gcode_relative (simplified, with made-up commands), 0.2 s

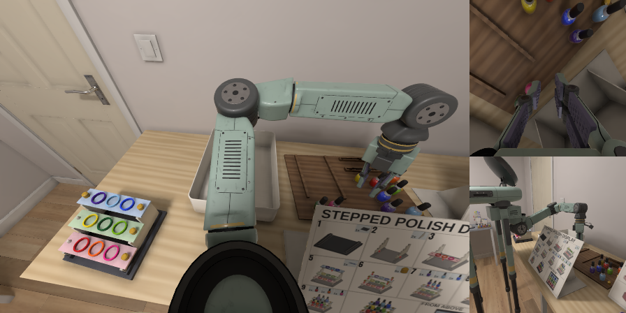R 511 -382 949, -11 -14 -98, -73 -66 17, 23. Base. Camera 236 4 1347, 69 3 -73, 5 -100 0

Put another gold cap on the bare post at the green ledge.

G91 G1 X3.5 Y-45.7 Z-1.9 A-0.9 B0.2 C2.2 S23.0
